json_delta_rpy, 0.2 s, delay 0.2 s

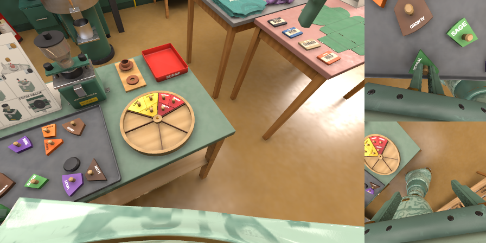R 361 -197 1285, 0 0 -100, 0 -100 0, 110. L 112 528 854, 1 -1 -100, 33 -94 1, 13. Base. Camera 122 6 1396, 53 4 -85, 8 -100 0

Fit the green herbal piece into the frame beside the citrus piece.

{"left": {"position": {"x": 27.7, "y": -14.1, "z": 9.1}, "grip": 0.00}}
